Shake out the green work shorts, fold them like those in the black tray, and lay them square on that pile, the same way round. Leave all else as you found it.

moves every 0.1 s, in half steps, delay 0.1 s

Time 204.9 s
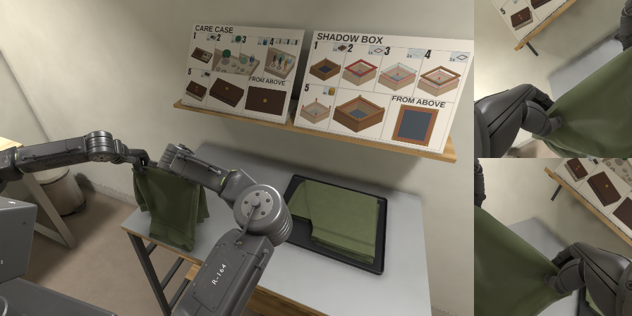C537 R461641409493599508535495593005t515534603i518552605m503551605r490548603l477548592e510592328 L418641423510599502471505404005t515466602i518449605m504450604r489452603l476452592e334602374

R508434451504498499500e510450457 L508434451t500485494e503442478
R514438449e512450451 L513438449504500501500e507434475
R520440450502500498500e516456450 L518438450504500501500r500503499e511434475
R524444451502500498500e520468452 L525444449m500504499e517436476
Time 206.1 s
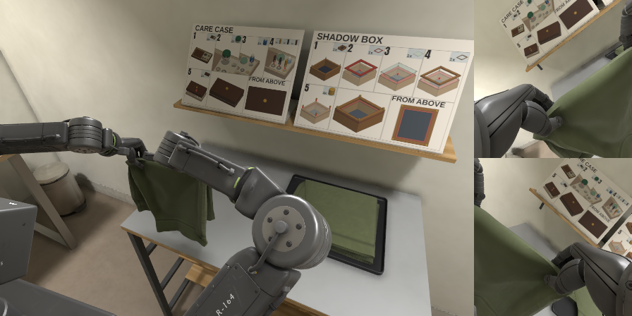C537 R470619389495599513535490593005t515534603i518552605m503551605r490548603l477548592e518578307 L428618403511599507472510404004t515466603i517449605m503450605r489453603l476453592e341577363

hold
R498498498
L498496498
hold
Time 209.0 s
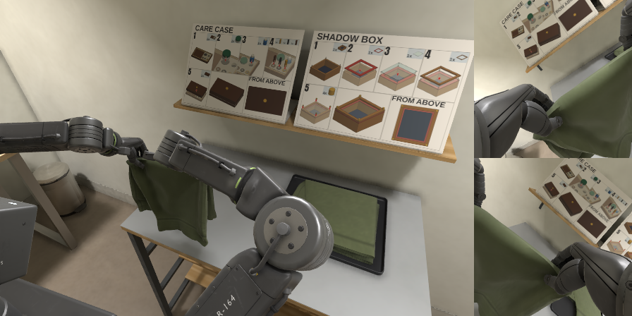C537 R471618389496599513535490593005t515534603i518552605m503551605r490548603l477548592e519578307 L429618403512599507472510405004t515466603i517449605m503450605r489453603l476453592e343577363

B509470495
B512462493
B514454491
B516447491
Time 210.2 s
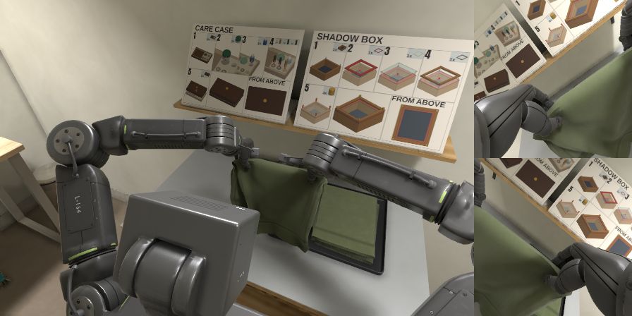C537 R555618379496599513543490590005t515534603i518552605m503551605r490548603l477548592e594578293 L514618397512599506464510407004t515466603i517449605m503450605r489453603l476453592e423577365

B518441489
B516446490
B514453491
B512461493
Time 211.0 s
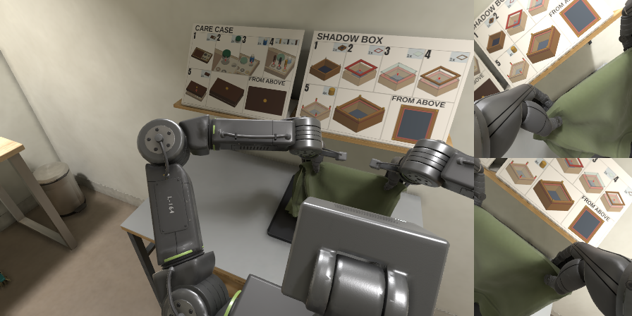C537 R594618373497599513546490588005t514534603i518552605m503551605r490548603l477548592e629577285 L553618392512599506460510409004t515466603i517449605m503450605r489453603l476453592e461577363

hold
hold
hold
hold
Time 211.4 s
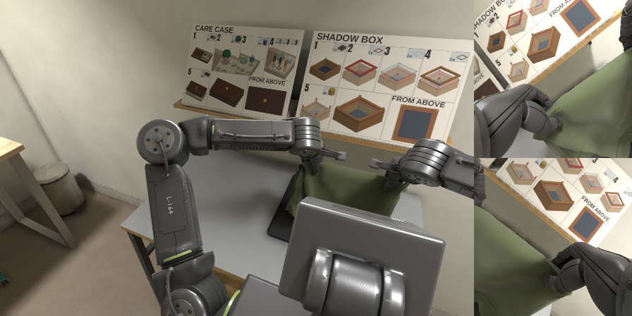C537 R592618373497599513546490588005t514534603i518552605m503551605r490548603l477548592e629578285 L552618392512599506460510409004t515466603i517449605m503450605r489453603l476453592e461577363

hold
hold
hold
R498498498
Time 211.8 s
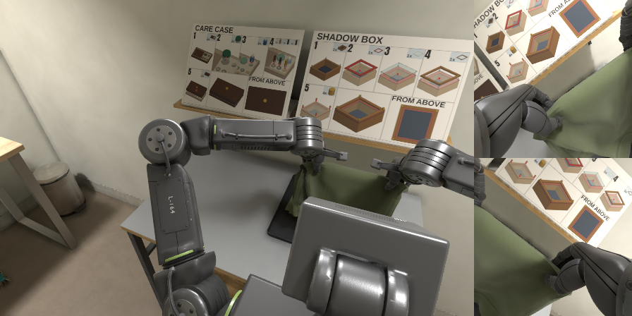C537 R593618373497599513546490588005t514534603i518552605m503551605r490548603l477548592e629578285 L552618392512599506460510409004t515466603i517449605m503450605r489453603l476453592e461577363

hold
hold
hold
hold
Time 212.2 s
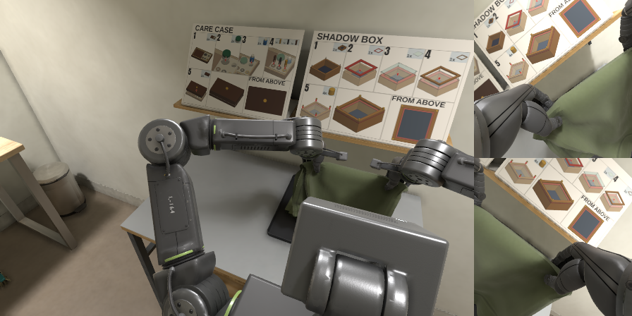C537 R593618373497599513546490588005t514534603i518552605m503551605r490548603l477548592e629578285 L552618392512599506460510409004t515466603i517449605m503450605r489453603l476453592e461577363

hold
hold
hold
hold
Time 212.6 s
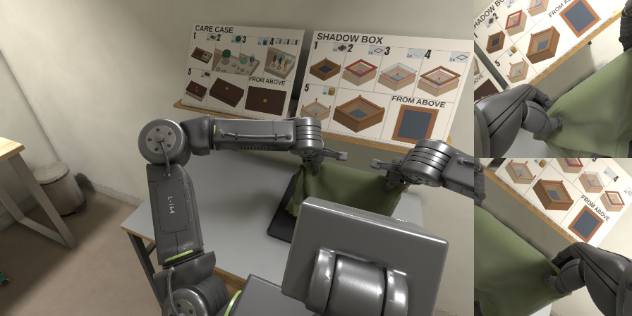C537 R593618373497599513546490588005t514534603i518552605m503551605r490548603l477548592e629578285 L552618392512599506460510409004t515466603i517449605m503450605r489453603l476453592e461577363

hold
hold
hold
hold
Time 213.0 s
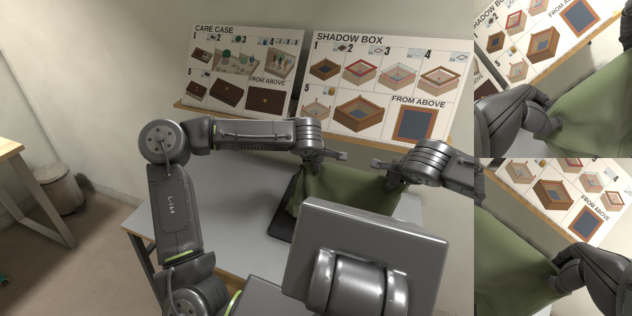C537 R593618373497599513546490588005t514534603i518552605m503551605r490548603l477548592e629578285 L552618392512599506460510409004t515466603i517449605m503450605r489453603l476453592e461577363

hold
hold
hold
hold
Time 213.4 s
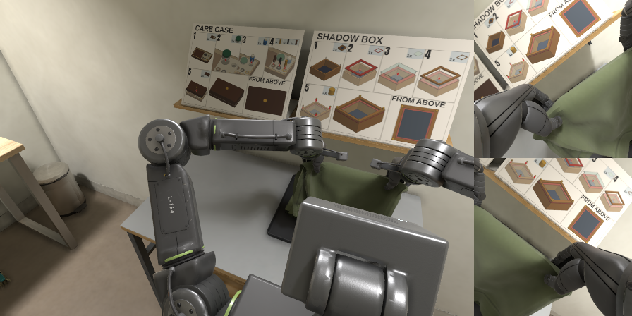C537 R593618373497599513546490588005t514534603i518552605m503551605r490548603l477548592e629578285 L552618392512599506460510409004t515466603i517449605m503450605r489453603l476453592e461577363

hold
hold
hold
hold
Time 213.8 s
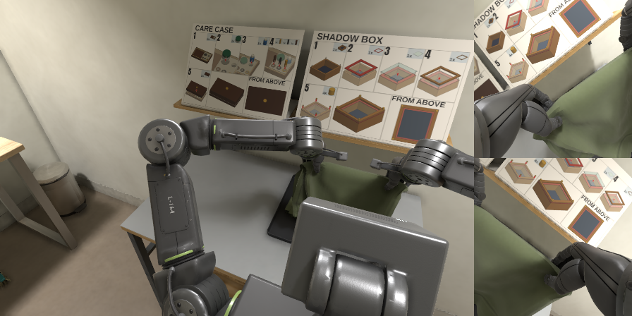C537 R593618373497599513546490588005t514534603i518552605m503551605r490548603l477548592e629578285 L552618392512599506460510409004t515466603i517449605m503450605r489453603l476453592e461577363

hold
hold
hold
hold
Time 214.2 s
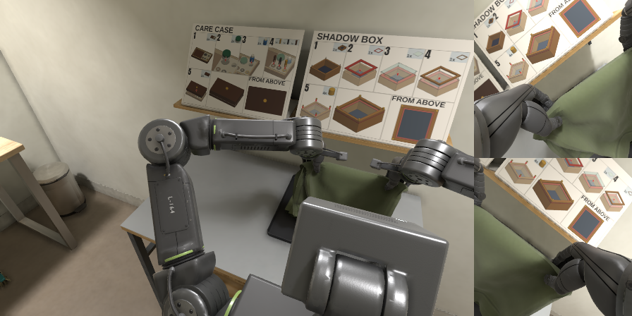C537 R593618373497599513546490588005t514534603i518552605m503551605r490548603l477548592e629578285 L552618392512599506460510409004t515466603i517449605m503450605r489453603l476453592e461577363

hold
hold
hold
R499502506 L501502508
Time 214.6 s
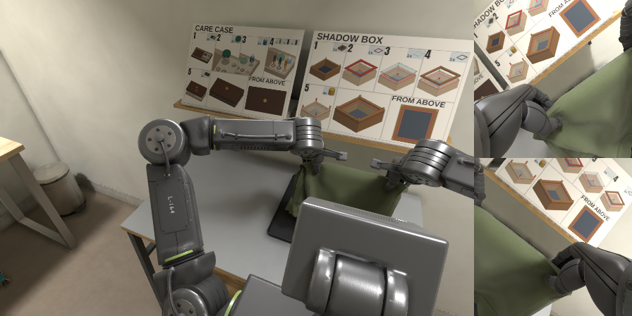C537 R593618373497599513546490588005t514534603i518552605m503551605r490548603l477548592e629578285 L552618392512599506460510409004t515466603i517449605m503450605r489453603l476453592e461577363

R502506516498500502500 L502508516498500502500
R503510525 L503512527496500501500
R502514529496500501500 L502516529496500501500
R504518531496500501500 L504518531496500501500
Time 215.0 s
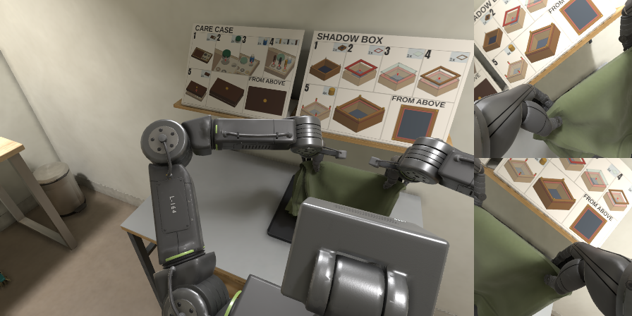C537 R593620376496599511546492588005t514534603i518552605m503551605r490548603l477548592e628579288 L553620396511599504460508409004t515466603i517449605m503450605r489453603l476453592e462579365

R504520529496500501500 L504522529496500501500
R507524527496498503500 L507526527496500503500
R509530525496498503500 L509530527496502503500
R511536526494498503500 L509536525494502503500
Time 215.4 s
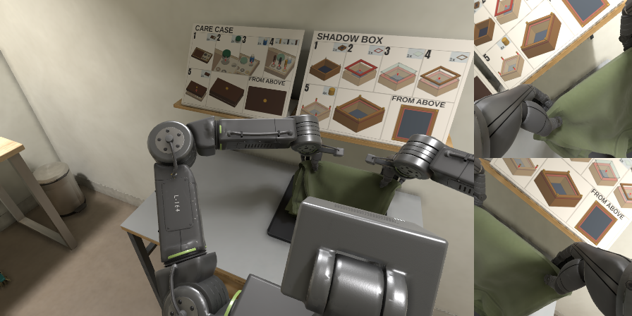C537 R594624381495600508546495589005t514534603i518552605m503551604r490548603l477548592e628581292 L554624401510600501460505409004t515466603i517449605m503450605r489453603l476453592e465581367

R511542524494500503500 L509542523494502501500
R509544521494500503500 L508544519494500501500e518518514
R508544517496500503500e497518522 L506544517494500501500e519516512
R506542513496500501500 L506542515496500503500
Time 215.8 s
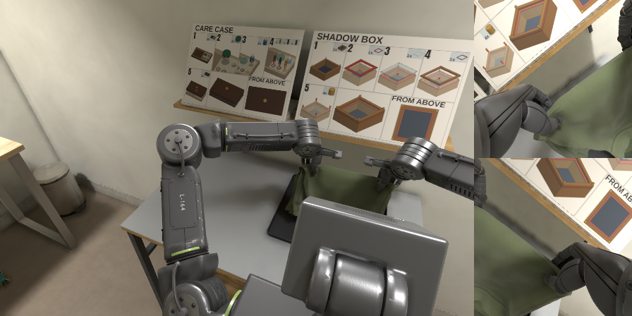C537 R596632385493600504546499589005t514534603i518552605m503551604r490548603l477548592e628585296 L556632405508600497459501409004t515466603i517449605m503450605r489453603l476453592e467584370

R505540511496500501500 L505540511496500503500
R503538508 L505538509
R503536506498500502500 L503534506498500502500
R503530504498500502500 L501532504498500500500
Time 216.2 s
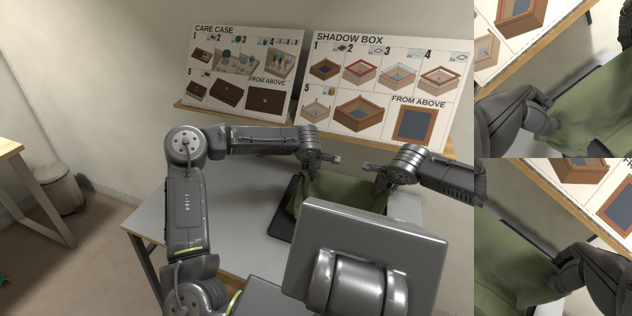C537 R597638387492600502546502589005t514534603i518552605m503551604r490548603l477548592e628587299 L557638407507600495459498409004t515466603i517449605m503450605r489453603l476453592e469587372

R504528502498500502500 L502528502496500499500
R502518500 L500518502498500500500
hold
hold
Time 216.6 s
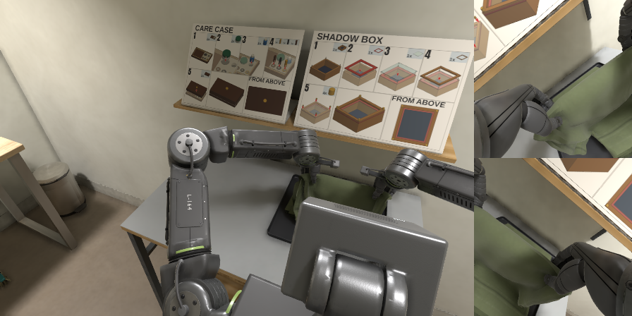C537 R597642388491600501546503589005t514534603i518552605m503551604r490548603l477548592e628589300 L557642407507600493459497409004t515466603i517449605m503450605r489453603l476453592e470589373

hold
hold
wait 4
R503504504 L501504504
R506508513 L507508511
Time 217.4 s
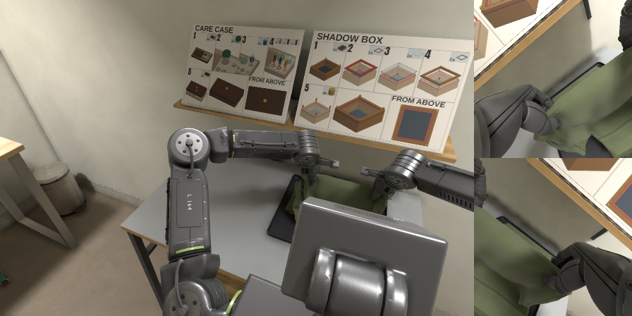C537 R597642388491600501546503589005t514534603i518552605m503551604r490548603l477548592e628589300 L557642407507600493459497409004t515466603i517449605m503450605r489453603l476453592e470589373

R510514519502500498500 L510514519502500500500
R509516521 L511516522
R509518523504500499500 L511518524504500499500
R511518524 L511518524
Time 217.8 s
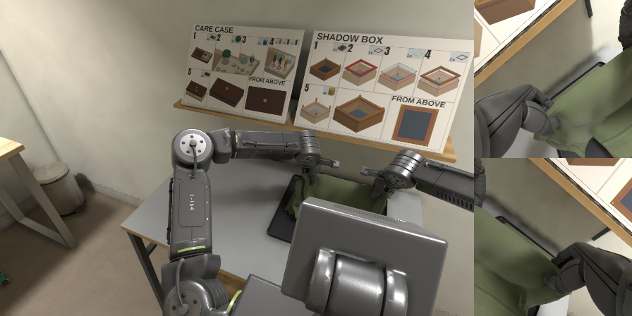C537 R599645391492600502546502589005t514534603i518552605m503551604r490548603l477548592e627591303 L559645411506600494459497409004t515466603i517449605m503450605r489453603l476453592e472591374

R513520526504500499500e492512519 L511522526
R513522528 L511524528504500499500
R515526528504500497500 L513528528504500497500e523514509
R514530530504502497500 L512530530506500497500
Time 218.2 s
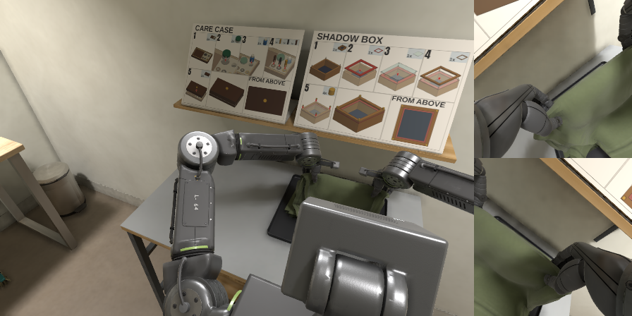C537 R601649396492600503545501589005t514534603i518552605m503551604r490548603l477548592e626593306 L561649415507600496459499409004t515466603i517449605m503450605r489453603l476453592e475594375

R514532530506502497500 L514532530506498497500
R514534530506502497500 L514532530506498497500
R514536530508500497500 L514536530506498497500
R514536530 L514536530506500497500
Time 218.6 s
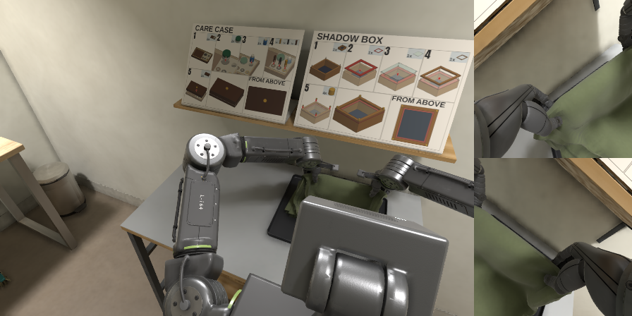C537 R604654402494600506546497589004t514534603i518552605m503551604r490548603l477548592e625597309 L563654421509600499459503409004t515466603i517449605m503450605r489453603l476453592e479597377

R514536530506500497500 L512536530506500497500
R515534528506500497500 L513534528506500497500
R513532528 L513532528
R513530526504502499500 L513530526504500499500
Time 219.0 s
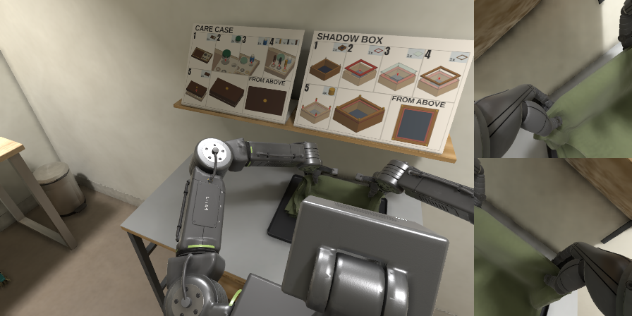C537 R606660407496599510546494589004t514534603i518552605m503551604r490548603l477548592e624602313 L566660426511599502460506409004t515466603i517449605m503450605r489453603l476453592e482601378

R511528524504502499500 L511528524504500499500
R511528522 L509528521504500499500
R510526519504500499500 L509524521504498499500
R508524517504500499500 L508524519504498499500
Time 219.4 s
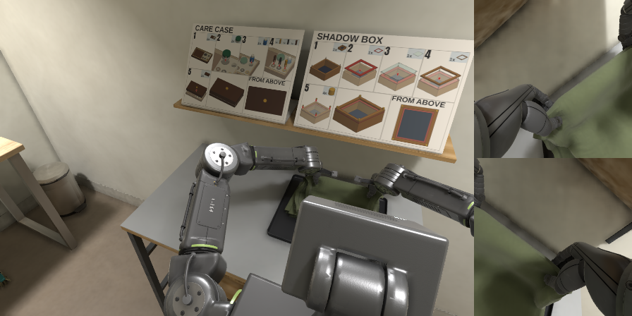C537 R608665411496599511546492588004t514534603i518552605m503551604r490548603l477548592e623606316 L568665431511599504459508409004t515466603i517449605m503450605r489453603l476453592e485605379

R508522515 L508522517
R508518515 L506520513e522516501
R505512511502500498500e486508512 L505512509502500498500
Re491506509
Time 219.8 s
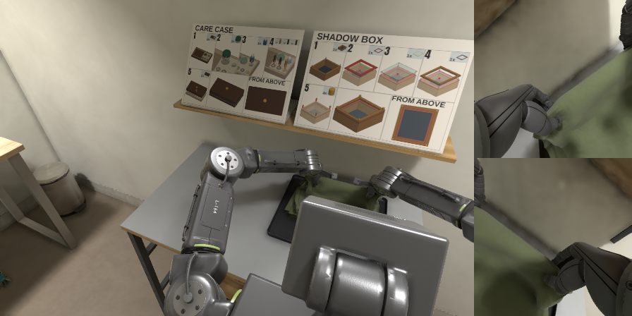C537 R610669415497599513546490588004t514534603i518552605m503551604r490548603l477548592e621609317 L569669434512599505460510409004t515466603i517449605m503450605r489453603l476453592e488608379

hold
L498498498
hold
hold
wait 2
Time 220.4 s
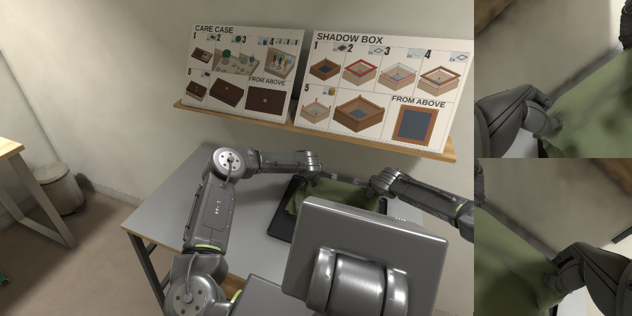C537 R610670415497599513546489588004t514534603i518552605m503551604r490548603l477548592e621608318 L570670434512599506460510409004t515466603i517449605m503450605r489453603l476453592e488608379

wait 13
R502502500 L502502502
R503508506502500500500 L503506506502500500500
R507512511502500498500 L507512511
R508516515 L508516515504500499500
R508516517504500499500 L508518517
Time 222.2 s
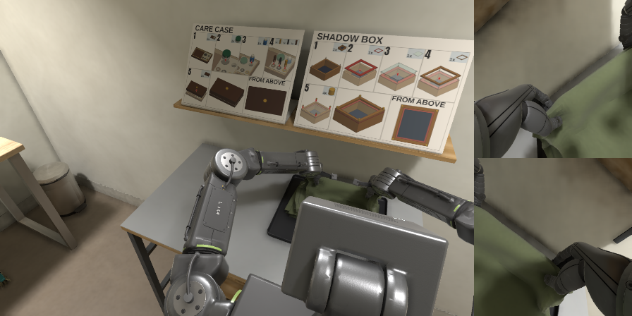C537 R611671417498599514546489588004t514535603i518552605m503551605r490548603l477548592e620610319 L571672436512599507460511409004t515466603i517449605m503450605r489453603l476453592e490609379

R510518517504500499500 L508518519504500499500
R510520519506502499500 L508520519504500499500
R510520519504502497500 L510520519504500499500
R508520519504502497500 L508520519506498497500
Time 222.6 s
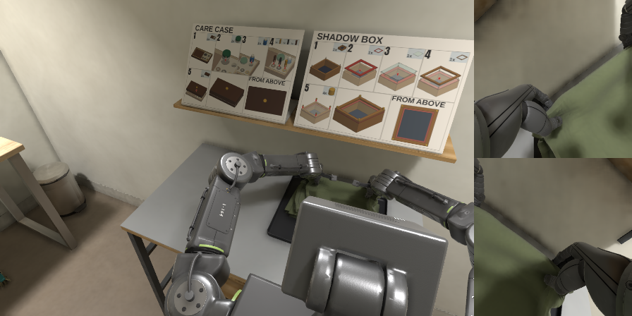C537 R613675421499599516547486587004t514535603i518552605m503551605r490548603l477548592e618614321 L572675440513599509460513409004t515466603i517449605m503450605r489453603l476453592e493613379

R508518517504500497500 L508518517
R506516513504500497500 L506516515506498497500
R505514511504500499500 L505512511
R503508506504500499500 L503508506
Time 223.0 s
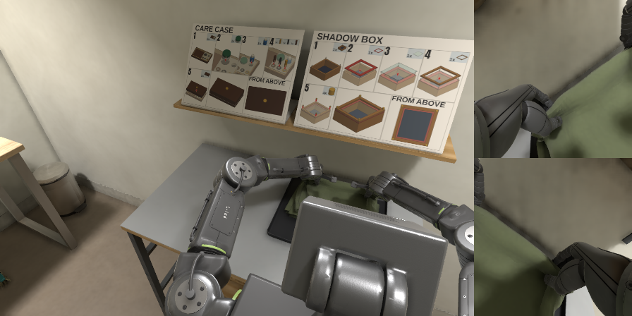C537 R614678424500598518546484587004t514535602i518552605m503551605r490548603l477548592e616617323 L574678443515598512461517409004t515466603i517449605m503450605r489453603l476453592e496616379

hold
hold
hold
hold
hold
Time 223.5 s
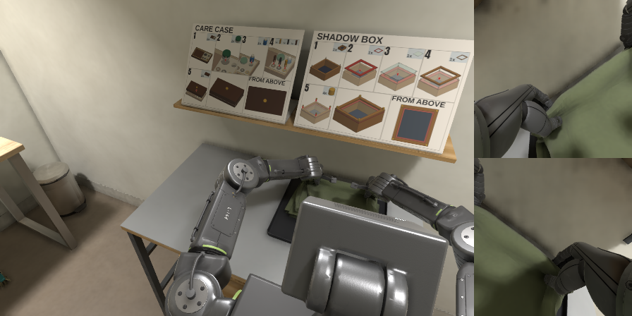C537 R614679424501598519546482587004t514535602i518552605m503551605r490548603l477548592e616618323 L574679444515598512461517409004t515466603i517449605m503450605r489453603l476453592e496617379

L498500498
R498500498
hold
L498500498
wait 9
R500500500 L498500500t500485494
R502500502 L500500502t499493497i500507498m500502499r500499500l500497500
R502502502t500509496i500492497m500497499r500500499l500502500 L502502502t498503500i500501499m500498500r500495500l500494500
R504502502t499499500i500497499m500501500r500503500l500505500 L501502504t498508502i500499500m500497501r501495500l501494500
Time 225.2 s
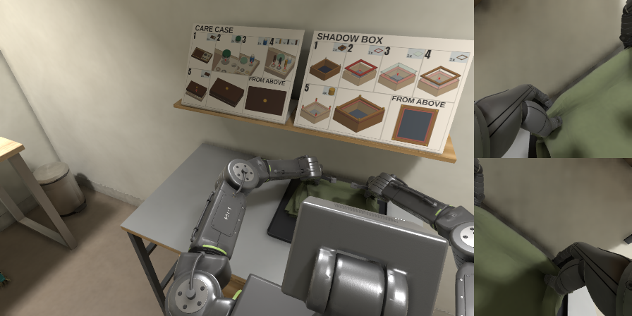C537 R614679425500598519546483587004t514535602i518552605m503551605r490548603l477548592e615619324 L574679444515598512461517409005t515466603i517449606m503450605r489452603l476452592e497617379

R504500502t498488502i500504500m500506501r500509500l499510500 L501502504t497513502i500494500m500493501r501491499l500493500
R501500504t498490502i500502500m500503500r500505500l500506500 L501500504t498509501i500496500m500496500r500496500
R501500504t498485501i500508500m500507500r500509499l500508500 L502500502t498513500i500492500m500493500r500493500l500492500
Rt499492501i500503500m500502500r500502499l501502500 L502498502t499507500i500499500m500499500r500499500l500497500
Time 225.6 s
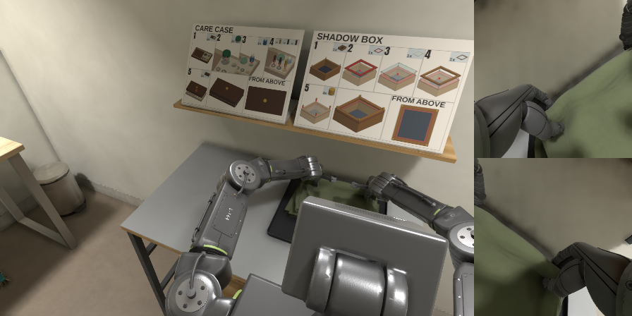C537 R615679426501598519546483587017t513525604i518555605m503555605r490555603l476556592e614619324 L575679445515598512461517409021t513477605i517444605m503444605r489444602l477444592e498618379

R502498502t499487500i500506500m500506500r500506500l501507500 L502498502t499511500i500495500m500495500r500494500l500493500
R502498502t499492500i500501500m500502500r500502500l500503500 L502498502t499507500i500499500m500498500r500498500l500497500
R502498502t500488499i500506500m500507500r500507500l500508500 L502498502t500512499i500493500m500493500r500492500l500492500
R502498502t500494499i500502500m500503500r500503500l500503500 L502498502t500507500i500498500m500497500r500497500l500497500
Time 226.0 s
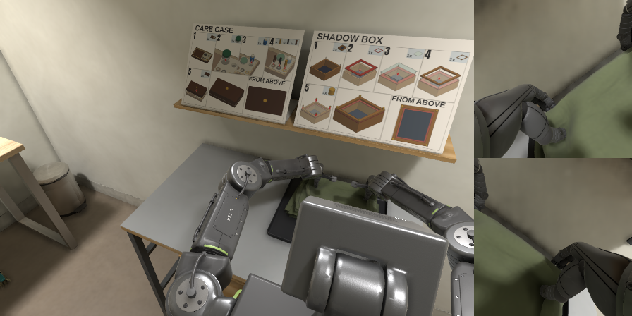C537 R616679427501598519546483587034t512514604i518560605m503560605r490561602l477562592e613620325 L575679446515598512461517409034t512486604i517439605m503439606r489439602l477437592e499619379

R502498502t500490499i500507500m500507500r500507500l500507500 L502498502502500498500t500510499i500493500m500493500r500493500l500494500
R502496502502500500500t500493500i500504500m500504500r500504500l500504499 L502498502i500496500m500496500r500496500
R502496502t500492500i500507500m500506500r500506500l500506499 L502498502t501509499i500494500m500494500r500494500l500495500
R500496502t500494500m500505500r500504500l500504500 L502496502t501507500i500496500m500496500r500496500l500495499
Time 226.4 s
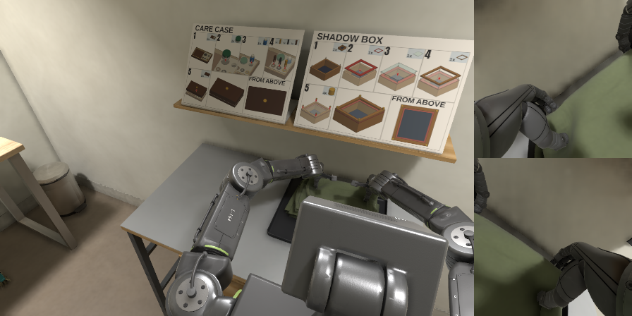C537 R616679428500598520546482587049t512505604i518567605m503567605r490567602l477569592e613621325 L576679447515598513461518409049t512494603i517433606m503433606r489432602l477431592e499620379

R502496502t500494500i500505500m500505500r500505500l501503500 L502496502t501507500i500495500m500495500r500495500l501497500
R502496502t501495500i500504500m500505500r500505500l501502500 L500496502502500500500t501507500i500495500m500495500r500496500l501498500
R502494502502500498500t501495500i500504500m500504500r500504500l500504499 L500496502i500496500r500496500l501498500
R502494502i500504500m500504500r500504500l500505499 L500496502t500506500i500496500m500496500r500496500l500495499
